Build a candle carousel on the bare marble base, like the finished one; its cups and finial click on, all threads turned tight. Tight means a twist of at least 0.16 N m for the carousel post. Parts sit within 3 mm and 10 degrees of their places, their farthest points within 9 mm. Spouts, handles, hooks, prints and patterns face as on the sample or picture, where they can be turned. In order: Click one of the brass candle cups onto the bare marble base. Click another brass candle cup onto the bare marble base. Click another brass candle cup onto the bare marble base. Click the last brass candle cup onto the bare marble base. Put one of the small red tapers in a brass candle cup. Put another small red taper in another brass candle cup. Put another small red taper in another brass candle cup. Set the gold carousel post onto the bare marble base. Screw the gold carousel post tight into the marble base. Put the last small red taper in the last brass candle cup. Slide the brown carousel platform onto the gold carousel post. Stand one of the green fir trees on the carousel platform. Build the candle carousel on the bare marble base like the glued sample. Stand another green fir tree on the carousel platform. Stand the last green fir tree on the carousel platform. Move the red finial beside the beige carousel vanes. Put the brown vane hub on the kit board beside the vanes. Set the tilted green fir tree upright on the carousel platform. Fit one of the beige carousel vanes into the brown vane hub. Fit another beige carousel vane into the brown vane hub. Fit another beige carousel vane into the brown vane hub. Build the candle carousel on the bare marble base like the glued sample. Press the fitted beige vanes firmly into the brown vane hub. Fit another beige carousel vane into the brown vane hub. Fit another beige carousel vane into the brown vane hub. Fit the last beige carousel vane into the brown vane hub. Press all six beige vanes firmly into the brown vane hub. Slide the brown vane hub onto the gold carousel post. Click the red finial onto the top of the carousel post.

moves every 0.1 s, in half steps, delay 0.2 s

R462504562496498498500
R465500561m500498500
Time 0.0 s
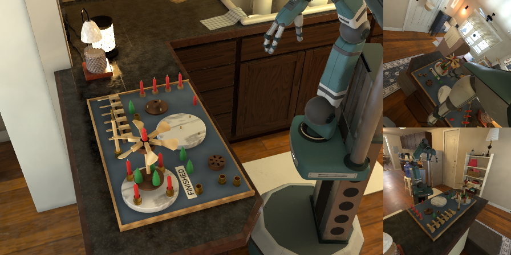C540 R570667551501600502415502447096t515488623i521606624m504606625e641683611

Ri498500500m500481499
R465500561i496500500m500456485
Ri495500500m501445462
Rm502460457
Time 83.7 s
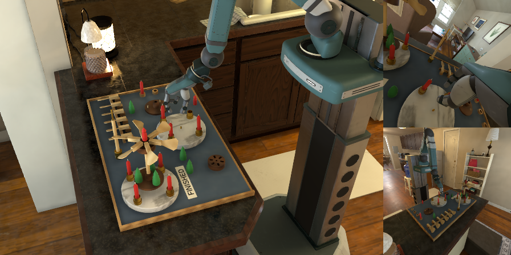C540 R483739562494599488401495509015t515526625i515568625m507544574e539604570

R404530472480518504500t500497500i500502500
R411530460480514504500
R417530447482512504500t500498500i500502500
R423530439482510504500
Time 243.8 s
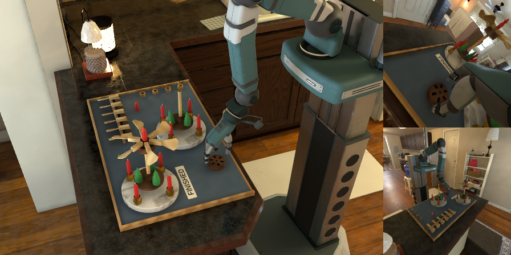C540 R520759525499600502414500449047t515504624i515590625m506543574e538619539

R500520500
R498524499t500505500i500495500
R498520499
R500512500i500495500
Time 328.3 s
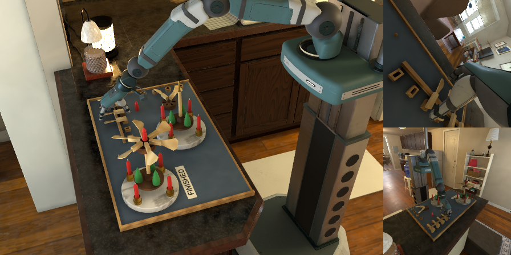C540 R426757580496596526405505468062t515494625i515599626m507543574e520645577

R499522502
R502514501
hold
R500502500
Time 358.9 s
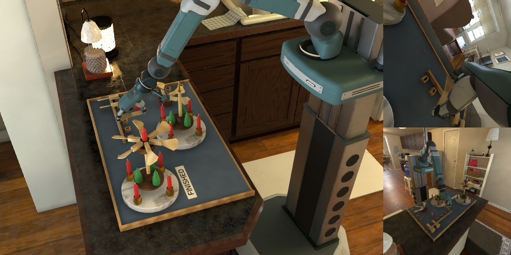C540 R444752568489595529410503456053t515500624i515592626m507545563e525628571

R525532437508476506500
R517534457506484505500
R510534476503492504500
R504526487
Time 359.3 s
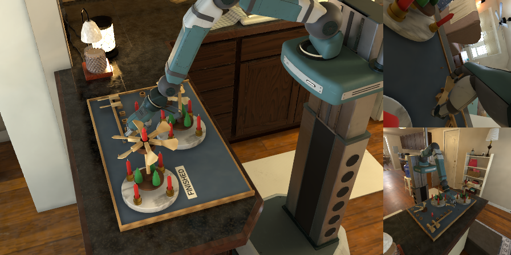C540 R449759552477591533421502439053t515500624i515592626m507545563e524631562

R501514494500498500500
R501506498
hold
hold
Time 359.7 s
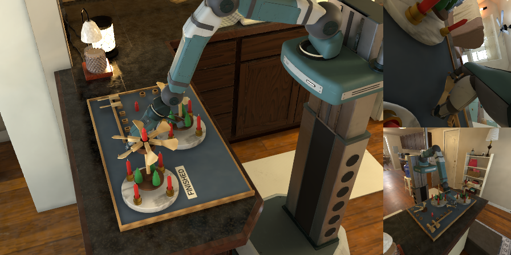C540 R451764549474591533424502435053t515500624i515592626m507545563e523636560

R499502502t501515501i501489501
R501506503t501512501i500491501
R501506503t501511501i500493501
Rt501510501i500494501
R500502500t500509501i500495501
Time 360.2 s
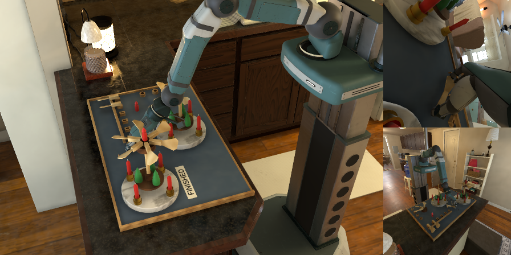C540 R451765549474591533424502435054t515499624i515592626m507545563e523637560

Rt500508501
hold
Ri500494501
Rt500506501i500496501
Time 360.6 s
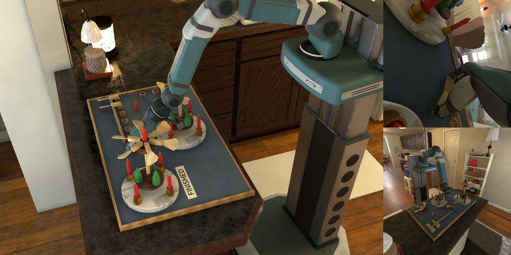C540 R451766549474591533424502435055t515499624i515594626m507545563e523637560

Rt500502500i500498500
Rt500499500i500501500
Rt500498500
Rt500499500
Rt500498500i500502500
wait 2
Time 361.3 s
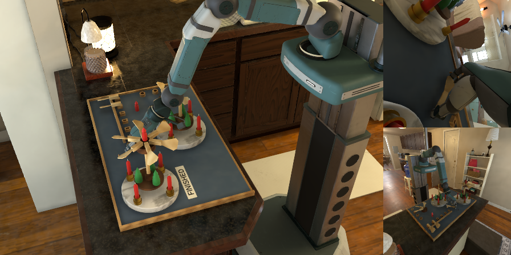C540 R451766549474591533424502435059t515497624i515596626m507545563e523637560

Rt500497500i500502500m500499504
Ri500502500m500499506
Ri500502500m500500506
Rm500500506
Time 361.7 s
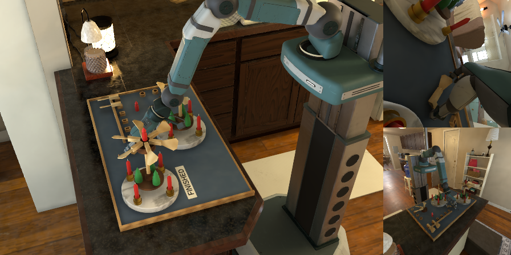C540 R451766549474591533424502435062t515494624i515599625m507544564e523637560

Rt500497500i500503499m500500505
Rm500500504
hold
hold
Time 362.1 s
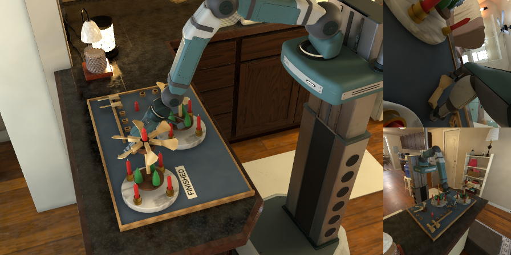C540 R451766549474591533424502435065t515492624i515601625m507544572e523637560

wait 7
R501496498
R504488497
R505478494
R507474490499498502500
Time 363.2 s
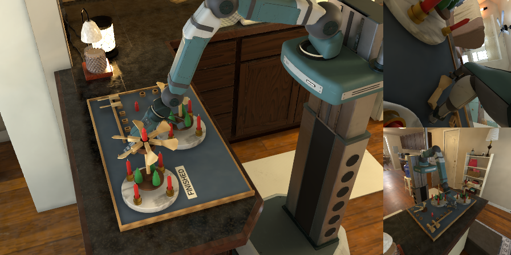C540 R451765548474591533424502435068t515490623i515601625m507544574e523637559

R506478492
R504488496
R501494498
hold
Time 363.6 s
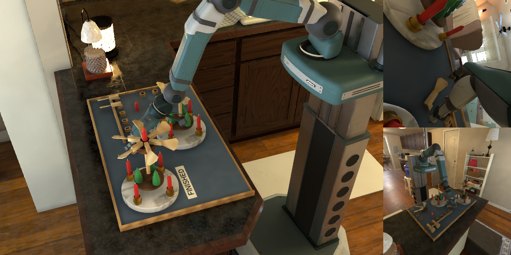C540 R452760547473591533424501435068t515490623i515601625m507544574e525632559

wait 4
R500498500
R503494499498502499500t500502501i500501500
R507490495495504502500
R511490492494504504500i501500500
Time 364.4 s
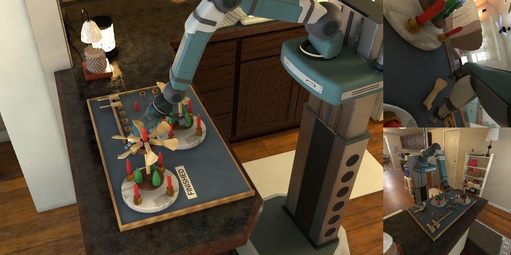C540 R452760547473591533424501435068t515490624i515601625m507544574e525632559

R511496492494504504500
R510504494495504502500
R504508497
R501506498497502501500
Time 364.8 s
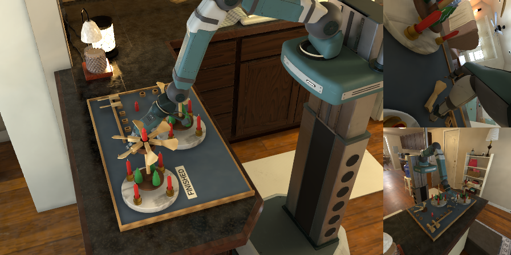C540 R455759545472592529422497437065t515492624i516601625m507544574e526630558

Ri499500500
R500500500
hold
hold
hold
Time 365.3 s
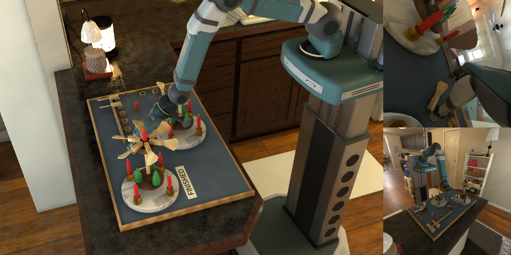C540 R455760545472592528422495438066t515492624i515601625m507544574e525631558

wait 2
R499504502
R498508504
R496514504
R495518506502500501500
R495522506
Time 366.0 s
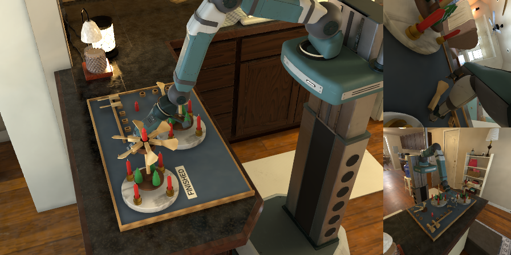C540 R455761545472592528421495438066t515492624i515601625m507544574e525632558

R495520506
R497514505
R498506504
R499502502
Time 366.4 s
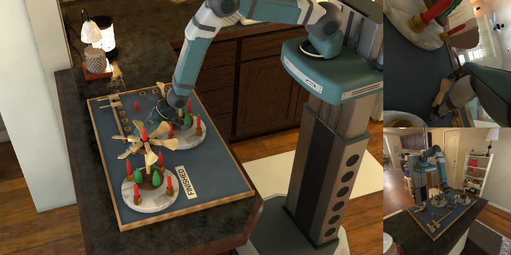C540 R453765546472591529421496438066t515492624i515601625m507544574e524636558

hold
Rt500506500i500495500
Rt500503501i500496501
R500500500t500507501i500494501m500500499
Rt500503500i500496500m500500501
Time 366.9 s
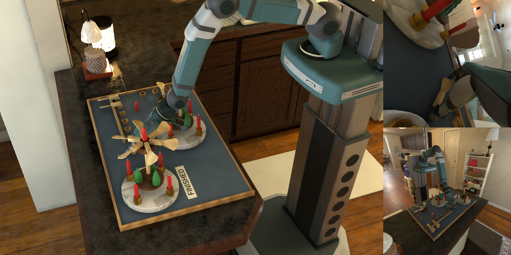C540 R453766547472591529421496438063t515493625i515599626m507544574e523636559

Rt500502499i500498499
Rt500501500i500499500m499500500
Rt500507502i500493502m500500497
Rt501514502i501486502
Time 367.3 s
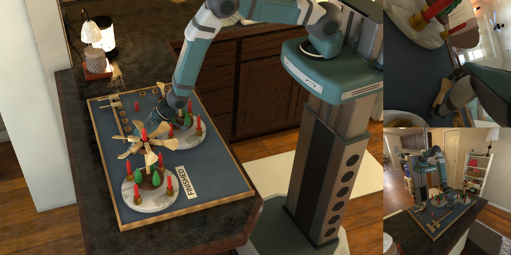C540 R453766547472591529421496438057t515497625i515595626m507544574e523636558

Ri501486502m500500497
Rt500514501m500500497
Ri501487501m500500497
Rm500500497
